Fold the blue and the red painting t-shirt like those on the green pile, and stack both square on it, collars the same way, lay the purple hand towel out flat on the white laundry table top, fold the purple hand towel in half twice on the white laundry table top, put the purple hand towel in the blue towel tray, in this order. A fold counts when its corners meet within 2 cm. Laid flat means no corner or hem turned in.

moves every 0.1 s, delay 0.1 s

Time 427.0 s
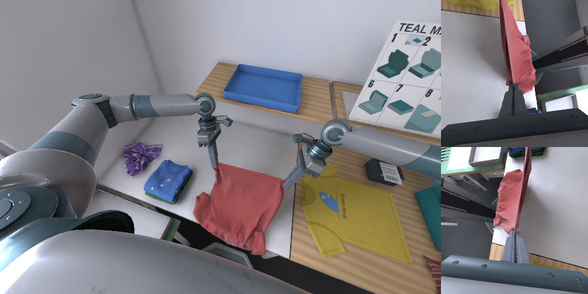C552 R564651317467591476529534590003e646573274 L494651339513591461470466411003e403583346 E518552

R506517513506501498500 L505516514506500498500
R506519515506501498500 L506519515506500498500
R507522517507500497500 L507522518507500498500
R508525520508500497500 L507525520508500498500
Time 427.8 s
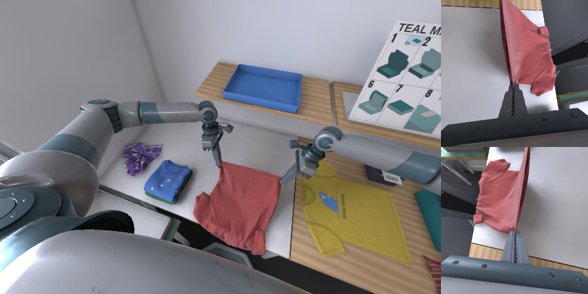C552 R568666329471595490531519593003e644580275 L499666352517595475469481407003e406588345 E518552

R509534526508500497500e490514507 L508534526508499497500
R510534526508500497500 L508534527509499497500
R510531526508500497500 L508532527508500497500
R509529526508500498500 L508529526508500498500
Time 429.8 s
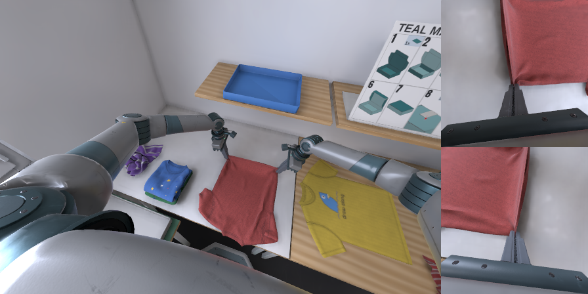C552 R579696359477597508531500595003e629595284 L508696382523597493469500405003e424601345 E518552

hold
L499499499500500500517
hold
hold
hold
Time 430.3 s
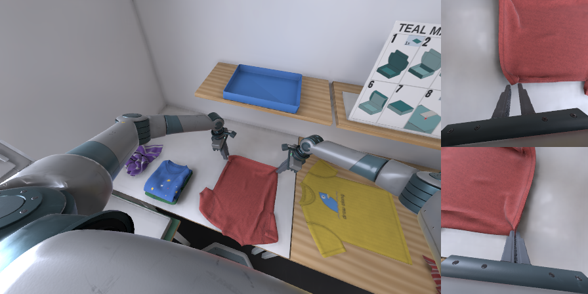C552 R579696359477597508531500595003e629595284 L508696382523597493469500405020e424601345 E518552

L500499498501500500510
L500499499
hold
L498496501500500500500
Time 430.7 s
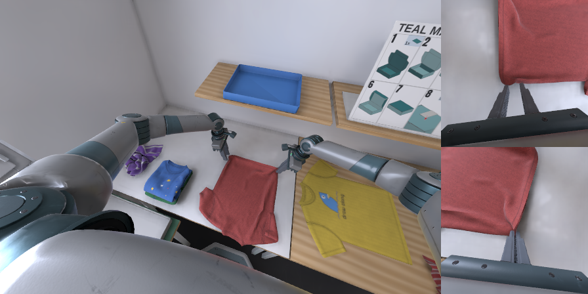C552 R579696359477597508531500595003e629595284 L508696382523597493469501405030e424601345 E518552

L495491502
L493487502
L492485499
L493484494
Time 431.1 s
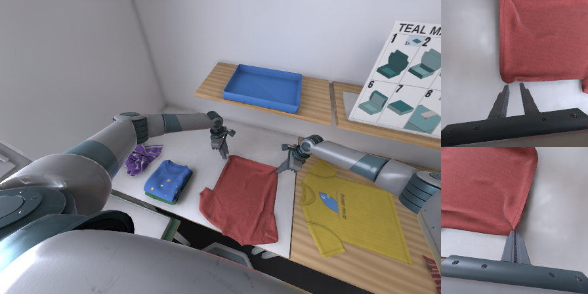C552 R579696359477597508531500595003e629595284 L507694383523597493469501405030e423600345 E518552

L493483489
L494484486499499500500
L493487485498498501500
L494489484497496501500
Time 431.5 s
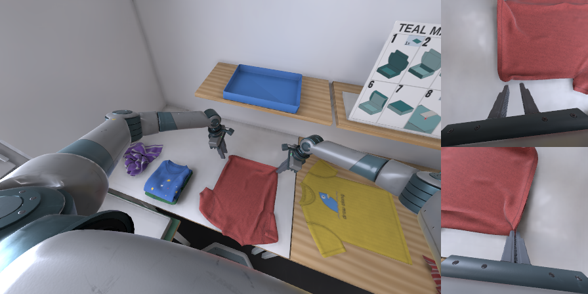C552 R579696359477597508531500595003e629595284 L505689380523597493470501405030e418597345 E518552

L495491484496494501500
L497492483495492502500
L497492482493491502500
L499492480493490502500
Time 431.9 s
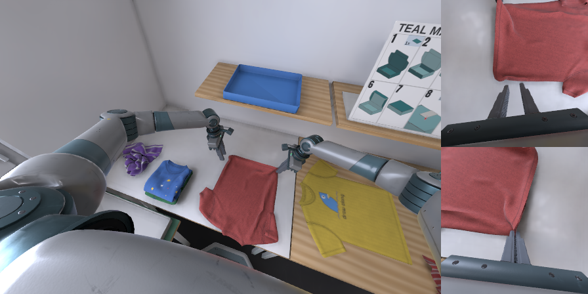C552 R579696359477597508531500595003e629595284 L503686375522597490477496403030e415596344 E518552

L500491480492490502500
L502491478492489503500
L503491478492488503500
L505491476491487503500
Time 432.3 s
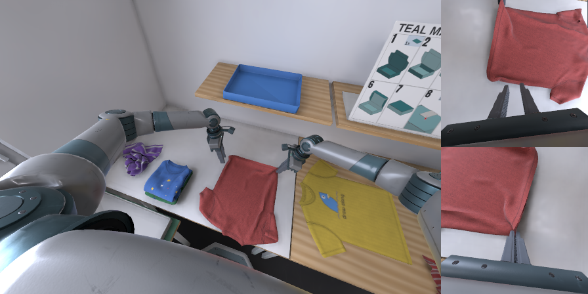C552 R579696359477597508531500595003e629595284 L503683368521596484489486402030e414596344 E518552

L506492475491486504500e505500502
L509492473490485504500e507500503
L511492472490485504500
L512492470489485504500
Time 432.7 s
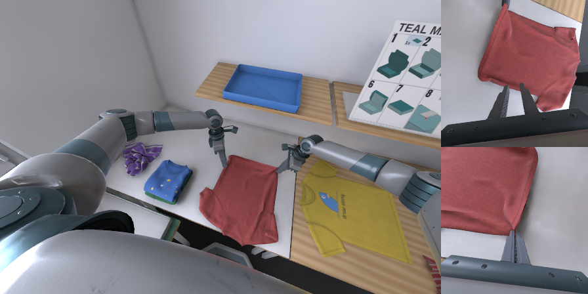C552 R579696359477597508531500595003e629594284 L506680360520595478506476403030e414596345 E518552

L514493469488484504500
L514494467488483504500
L515495466488483504500
L515495465488483504500
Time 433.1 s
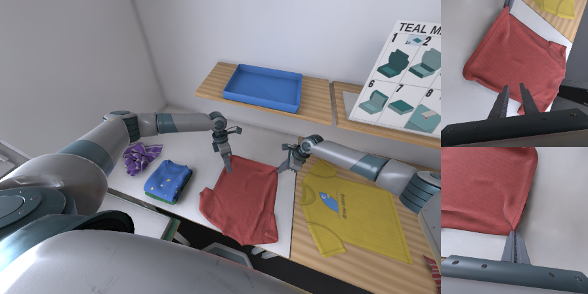C552 R579696359477597508531500595003e629594284 L510678350521593469526464410030e417598344 E518552

L515496463488482503500
L515497461489482501500
L515498458490481499500
L514500454492481496500
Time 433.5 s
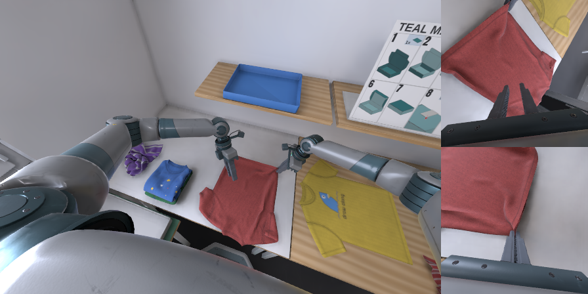C552 R579696359477597508531500595003e629594284 L516677338525589462544454423030e417601343 E518552

L513502450493481493500
L513504446494481492500
L513505444494481492500e477523474
L513507444494482492500
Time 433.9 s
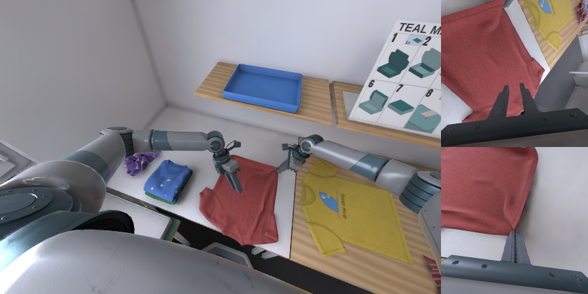C552 R579696359477597508531500595003e629594284 L520678321540584462557445438030e411608336 E518552

L513508445494483492500
L514509447494483492500
L514509450495484492500
L514510455495484493500
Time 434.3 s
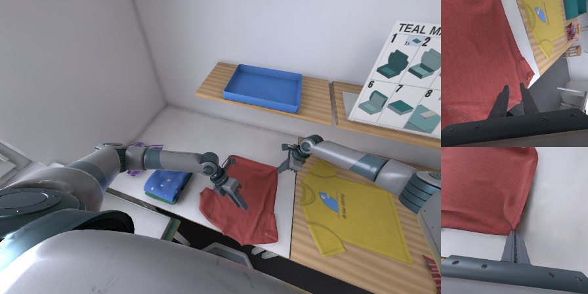C552 R579696359477597508531500595003e629595284 L525682303554577467563437454030e405618326 E518552

L515510460496485493500
L515510466496486494500
L515510470496487494500
L515510476497488494500
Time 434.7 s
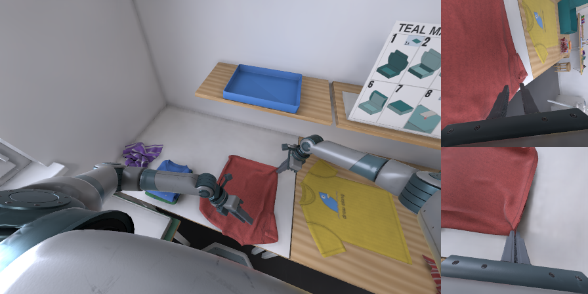C552 R579696359477597508531500595003e629595285 L530685291565571473564430469030e402629313 E518552

L515510480497488495500
L515509486497489495500
L515508489497490496500
L514508493498491496500
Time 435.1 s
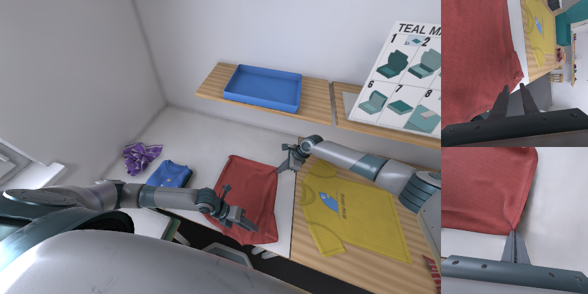C552 R579696359477597508531500595003e629595285 L536689285572566479563425480030e402637301 E518552

L514508495499492496500
L513508496499493496500
L512509497500494496500
L512509497500494496500
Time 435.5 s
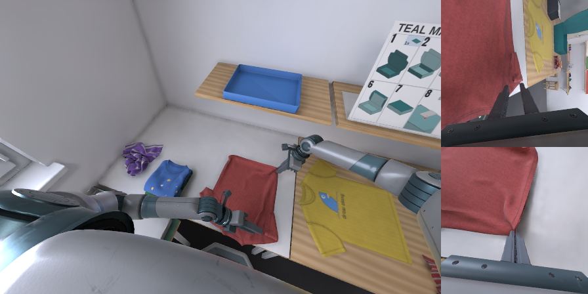C552 R579696359477597508531500595003e629595285 L540692283576563485561422487030e404642292 E518552

L511509498500494496500
L511509499500495496500
L510508499499495496500
L507507500
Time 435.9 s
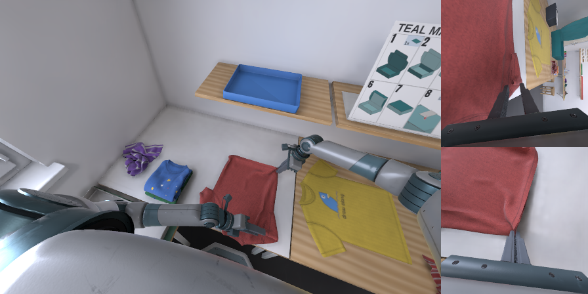C552 R579696359477597508531500595003e629595285 L544695283580559489558419491030e406645286 E518552

hold
hold
hold
L501498499500498501500
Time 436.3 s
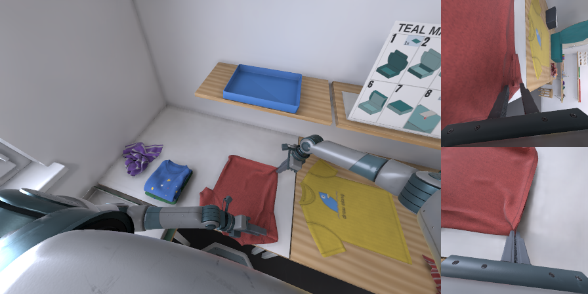C552 R579696359477597508531500595003e629595285 L546697283581558491557418493030e407647284 E518552

L501497499499497502500
L501496499498495504500
L500497500497495505500
L500497500496494505500
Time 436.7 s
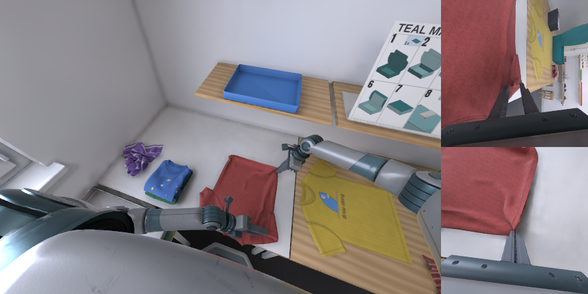C552 R579696359477597508531500595003e629595285 L546696283580560493560420497030e408648281 E518552

L501496500496493506500
L501495500496491507500e512508486
L501495500495490508500e515509484
L501495500494489510500e519510483
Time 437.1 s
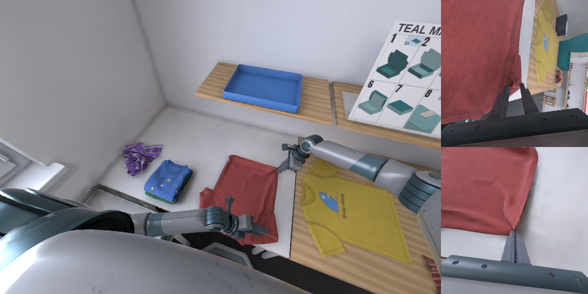C552 R579696359477597508531500595003e629595285 L546695283576565496565425506030e410650276 E518552

L502495500493488511500e523511481
L502495500493486512500e528511481
L502496500492485513500
L502497500492484513500
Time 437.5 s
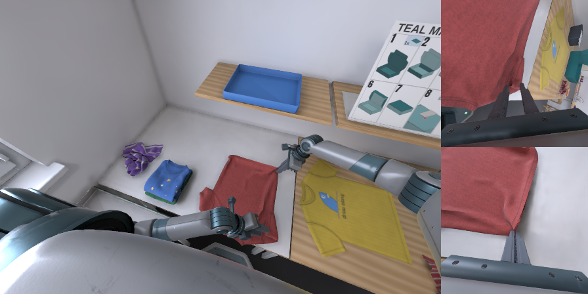C552 R579696359477597508531500595003e629595285 L547693284567574501572434522030e417653270 E518552

L502498500491483514500
L502500499491483515500
L503500499490482515500
L503501499490483516500
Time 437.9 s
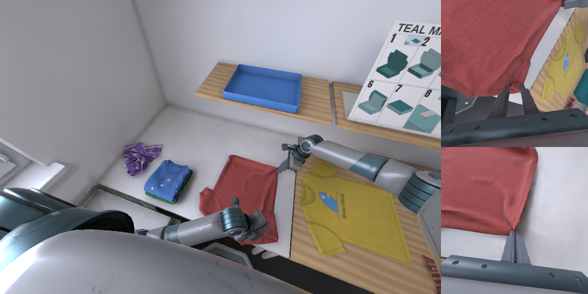C552 R579696359477597508531500595003e628595285 L548693284554584504575450542030e429657264 E518552

L503501499490483515500
L503501499491483515500
L503502498491484514500
L503501498492485513500
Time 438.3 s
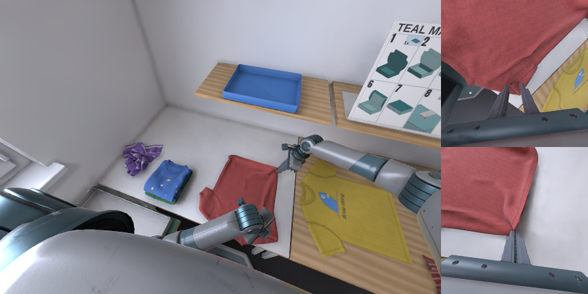C552 R579696359477597508531500595003e628595285 L549694284538592502572469562030e444658259 E518552

L502501498493486512500e537497498
L502500499494488511500
L502501500494489510500
L502503500494490509500
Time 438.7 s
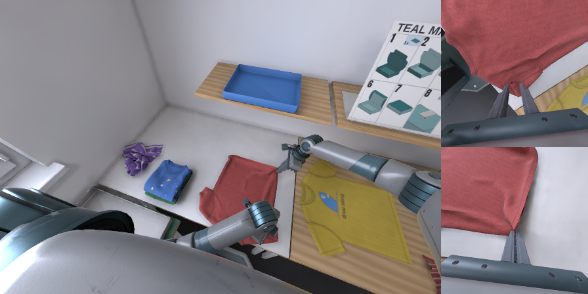C552 R579696359477597508531500595003e628595285 L550694283525597499564484575030e456658257 E518552

L501506499495491508500
L501510498496493507500
L501513498497494505500
L500514499497495504500e508498504
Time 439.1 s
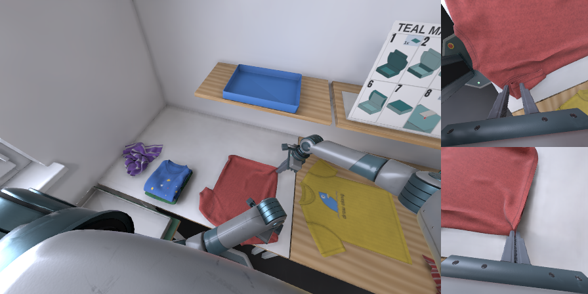C552 R579696359477597508531500595003e628595285 L551697283516599495557495582030e464656256 E518552

L500513499498495504500e505499507
hold
L499504500499498501500
hold
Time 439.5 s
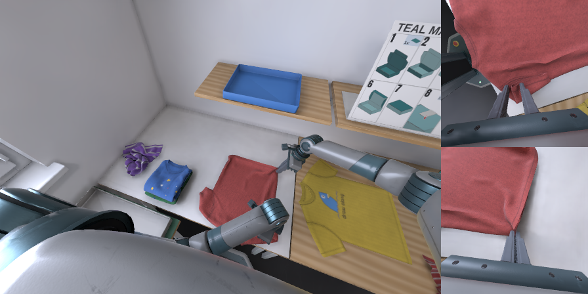C552 R579696359477597508531500595003e628595285 L551701283512599494553499585030e466656257 E518552

hold
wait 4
L498499500
hold
hold
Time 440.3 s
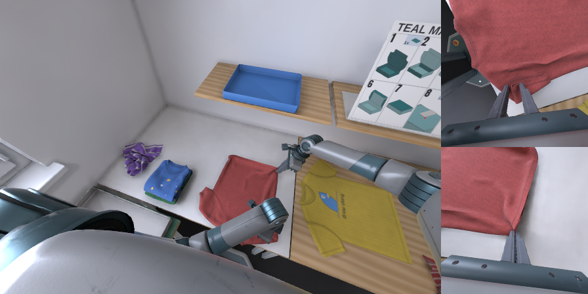C552 R579696359477597508531500595003e628595285 L551701283512599493553499585030e466656257 E518552

hold
L499500500500500500490
L499500500500500500480
hold
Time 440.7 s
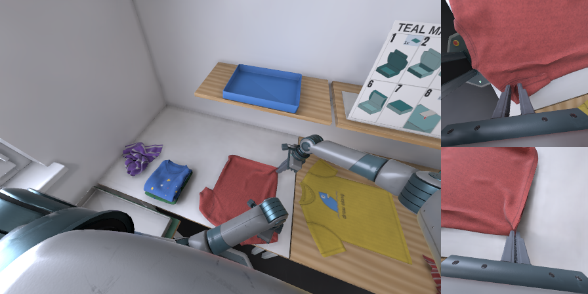C552 R579696359477597508531500595003e628595285 L551701283512599493553499585009e466656257 E518552

L500500499
hold
L499500499500500500495
L499500499500500500495
hold
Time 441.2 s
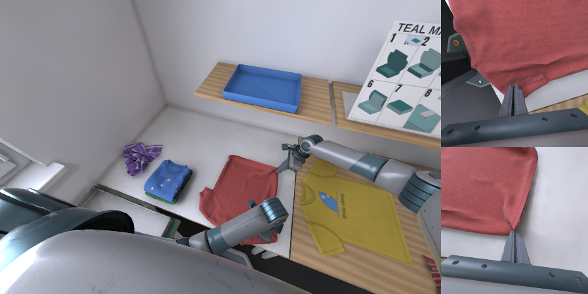C552 R579696359477597508531500595003e628595285 L551702283512599493553499585003e466656257 E518552

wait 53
R499498499500502500500 L499497500
R498498499500505500500 L499496500
R498498500500507500500 L499494500500501499500
R498498500500507499500 L499493499
R498498500500508499500 L498492499499501499500
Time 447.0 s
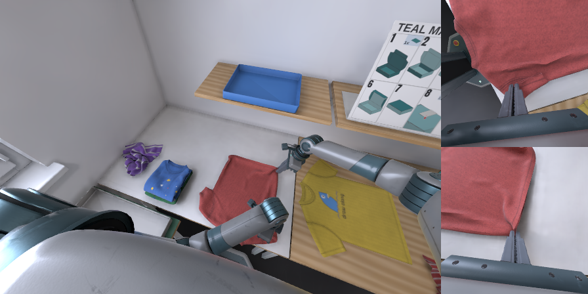C552 R578696359477597508535500593003e628595285 L551701283512599493553499585003e466656257 E518552

R498498499500509499500e501497501 L498491500499500499500
R498497499500511500500 L498490500499500498500
R497497500500513500500 L499489500499500498500
R497497500500514499500 L498488500499501498500
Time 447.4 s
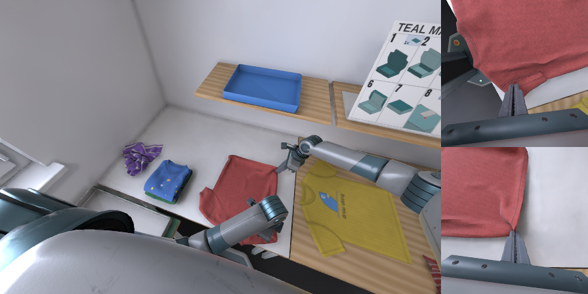C552 R578695359479597510545500589003e629594284 L551698284514599492554499584003e466656257 E518552

R496497500500515499500 L497487500498501498500
R496497500500517499500 L496486500
R495496500499519499500 L496485501498501498500
R495496500499521499500 L496484501498502498500e499499507
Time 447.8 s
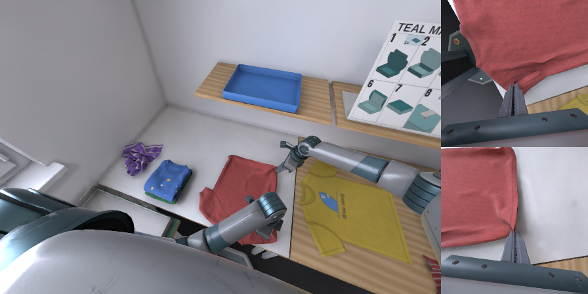C552 R577695360482597514560500580003e630594284 L550694284516598490554500584003e466656258 E518552

R494496500499522499500 L496483501498502497500e499499508
R494496500499523499500 L494482502498502497500
R493496500498524499500 L492482502498502497500
R493496500498524499500 L491481503497502497500
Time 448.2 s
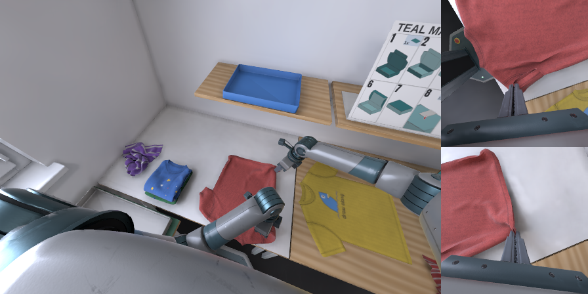C552 R576694360487598516578500563003e629595284 L549689284519597488556500583003e466656259 E518552

R492496500498525499500 L490481504497502497500
R492497501498525498500e490503508 L489482504497502497500e495500510
R492497501498525499500 L489483505498502497500e488500520
R491497501498524499500 L489485505498502497500e484500527
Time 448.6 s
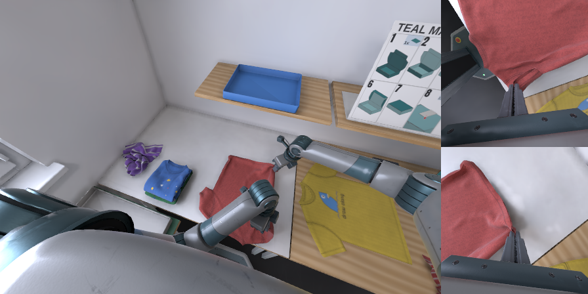C552 R574693360492598517592500538003e627596285 L546683286522596484558500582003e464656261 E518552

R492497501498523499500 L489486505498502497500e483499530
R491498501498522500500 L489487504497502497500e484499526
R492498502498521500500 L489488504498502497500e486498523
R492498502498519500500 L489489503498502498500e487498519
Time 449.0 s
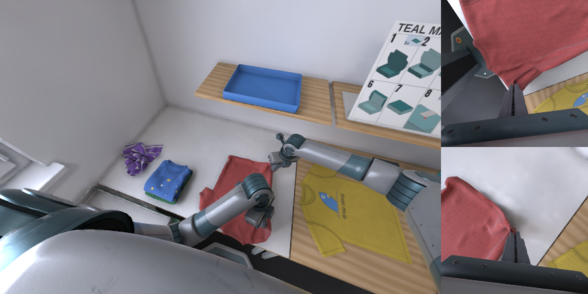C552 R571693360498599516599500512003e623598288 L543678287525595482559500580003e459656269 E518552

R493498501498518500500 L489490504498502498500e488498516
R493498501498516500500 L490492503498502498500e490498513
R493498501498514500500 L490493503498502498500e490499512
R494498501499512500500 L491494503e490499513
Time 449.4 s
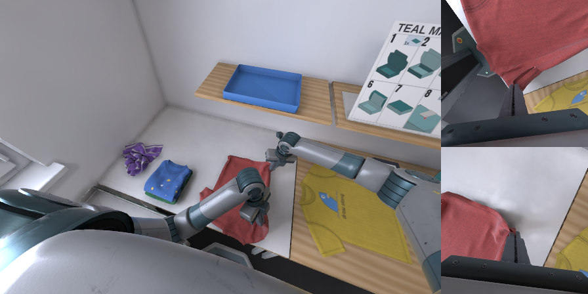C552 R569692361501599513600501490003e620599290 L540675289527594479561500579003e455656275 E518552

R494498500499511500500 L492495503499502499500e490498514
R495499500499510500500 L493495502499502499500e490497515
R495499500499509500500 L494496502e489497515
R496499500499508500500 L495496501499501499500e489496516
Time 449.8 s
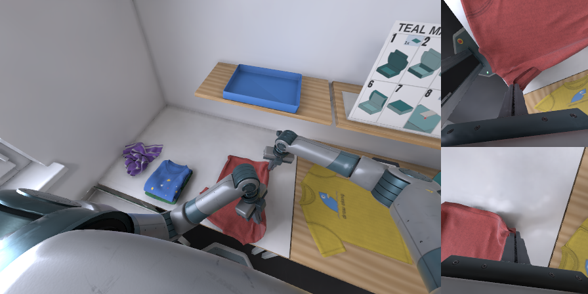C552 R567692362502599512597501477003e618600291 L537673290528593478563500578003e451655279 E518552

R496499500499507500500 L495497501e489496515
Le492497511
hold
hold
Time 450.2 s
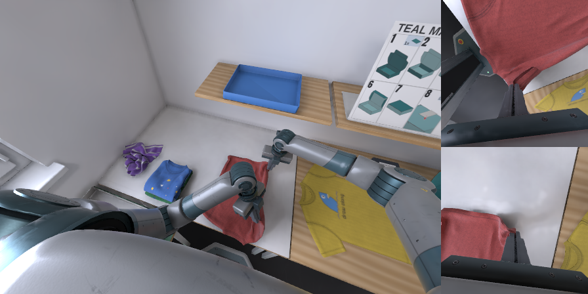C552 R566692362503599510595500469003e616601292 L536673291528593477563500577003e448654283 E518552

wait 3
R499498500
hold
hold
R499499500501503500500 L497499500500501499500e495499505
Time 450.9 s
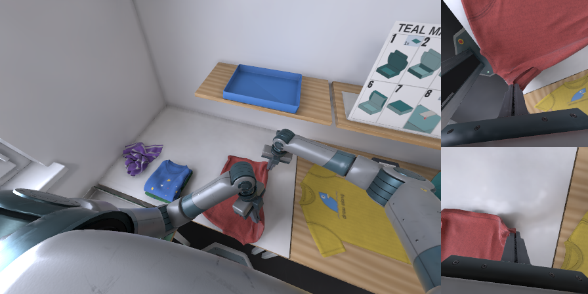C552 R566692362503599510595500469003e616601292 L536673291528593477563500577003e448654283 E518552

R499499500501505500500 L495499501499501498500e491498510
R499498499500507499500 L493499502e487497514
R499498499500507499500 L493499502498501498500e486495515
R499497500500508500500 L493499502499502498500e485494515
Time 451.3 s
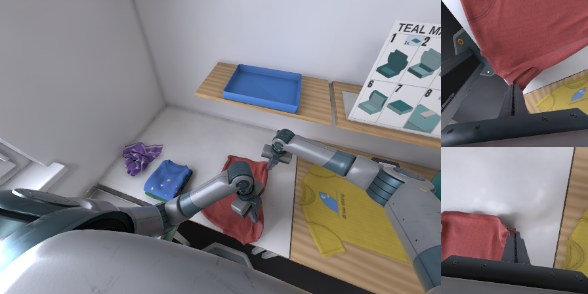C552 R566692362504599510594500465003e616601292 L535672291529592476564500577003e445653286 E518552

R500498500500509500500 L492499502498502498500e483494515
R500498499500511500500 L491499503498502498500e482494515
R499498499500513500500 L489500504498502497500e480493515
R499497499500514500500 L488500504498502497500e478492515
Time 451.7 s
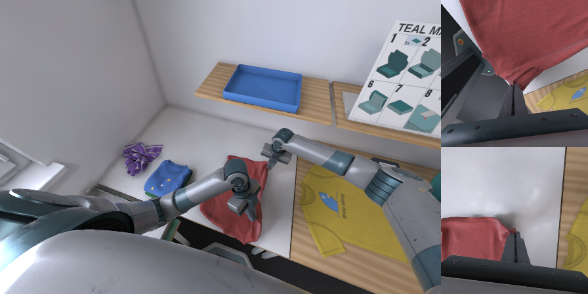C552 R566691362505599509589500455003e615601292 L532672292531591474565500576003e440651290 E518552

R499497500501516500500 L487500504497503497500e476491515
R499497500501518499500 L485501505497503497500e474489517
R499498500500519499500 L484503506497503497500e474490514
R498498500500521499500 L483505507498502497500e475492509
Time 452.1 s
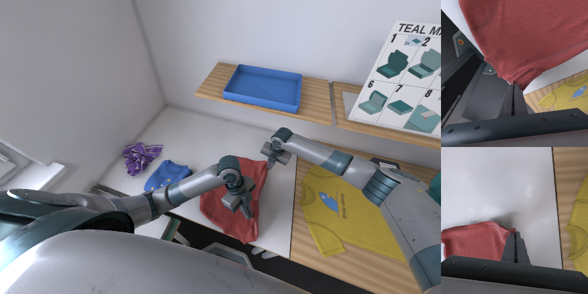C552 R566691362506599509580500440003e614602292 L528673294533590470567500574003e432649295 E518552

R497498500500522500500 L482506507498502498500
R497498500501523500500 L482508507498502498500
R497499500501524499500 L482510507497503498500
R497499500501524498500 L483511507498503498500
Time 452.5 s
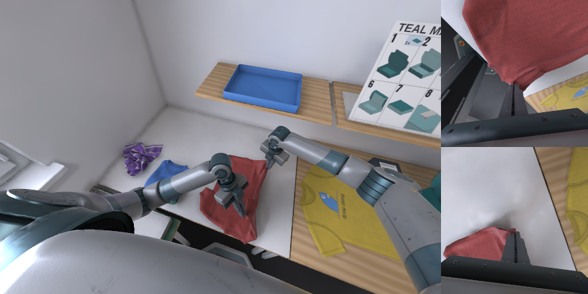C552 R565690362509599507563500422003e611604293 L523675296535588467569500572003e423646297 E518552

R495499501501525498500 L483512507499503498500
R494500501501525498500 L484514507499503499500
R494500502501525499500e485504506 L484516507
R493499502501524499500 L486517506500503500500
